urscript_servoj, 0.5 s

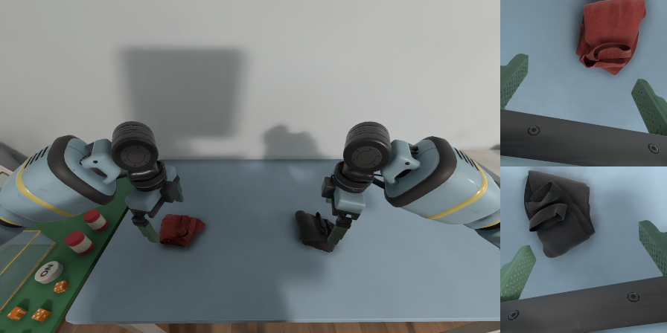R joints 92 42 -62 111 79 -107 -11, 468 -201 943, 0 1 -100, -96 27 1, 110. L joints 93 42 -63 110 79 -107 -38, 473 207 940, -1 0 -100, 98 -19 -1, 110. Torso joints 421. Base. Head 0 40. Camera 192 1 1338, 77 0 -64, 0 -100 0
servoj([1.6137, 0.7301, -1.0761, 1.9421, 1.3778, -1.8675, -0.1918]) # right
rq_move(1) # right
servoj([1.6300, 0.7344, -1.1013, 1.9182, 1.3766, -1.8609, -0.6704]) # left
rq_move(0) # left
set_torso([0.421])
set_base([0.000, 0.000, 0.0000])
set_head([0.0010, 0.6986])

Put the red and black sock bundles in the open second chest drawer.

servoj([1.6133, 0.7314, -1.0756, 1.9433, 1.3782, -1.8671, -0.1917]) # right
servoj([1.6303, 0.7340, -1.1014, 1.9192, 1.3767, -1.8615, -0.6691]) # left
set_base([0.002, 0.008, -0.0002])
